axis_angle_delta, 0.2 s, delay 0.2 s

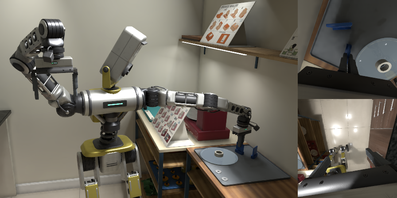R 402 -279 517, 0 0 -100, 0 -100 0, 110. L 176 748 60, 0 0 -100, 14 -99 0, 5. Base. Camera 1308 -329 749, -89 37 -27, 38 92 2

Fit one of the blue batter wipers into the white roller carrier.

left position: -0.4 -0.7 3.0; rotation: 0.01 0.01 1.00 3.0; gripper: 0.0
base: 0.0 0.0 0.0
